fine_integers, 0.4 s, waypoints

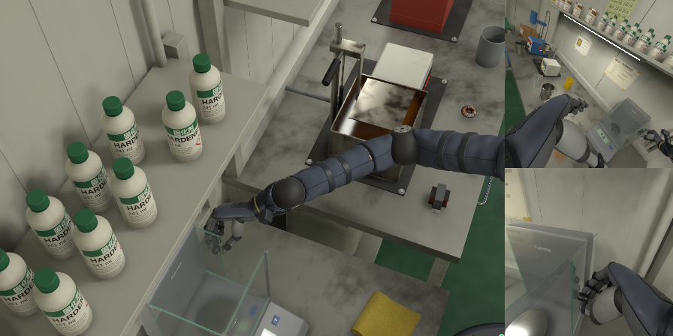R 737 -443 1002, 52 28 -81, 69 -69 21, 12, tips 15 31 124, 21 59 125, 4 56 126, -12 52 122, -28 54 109. L 471 67 1220, 31 -85 -43, -93 -36 5, 96, tips 15 12 123, 21 -106 124, 4 -106 125, -13 -107 122, -28 -104 102. Camera 841 309 2306, -16 -57 -80, -94 34 -6
73682,-44295,100214,-26815,-12171,-9598,1171,1520,3084,12413,2142,5884,12527,422,5627,12552,-1242,5219,12191,-2791,5367,10880,47106,6709,121960,18535,-12333,11278,9600,1502,1195,12310,2112,-10563,12425,395,-10616,12531,-1257,-10692,12153,-2816,-10435,10223

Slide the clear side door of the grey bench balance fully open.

70192,-45199,104239,-27034,-11767,-10003,3246,1508,1728,12402,2086,7307,12525,422,7254,12510,-1241,7153,12184,-2889,7103,10977,47030,6718,121994,18529,-12337,11288,9600,1502,1195,12310,2112,-10563,12425,395,-10616,12531,-1257,-10692,12153,-2816,-10435,10223
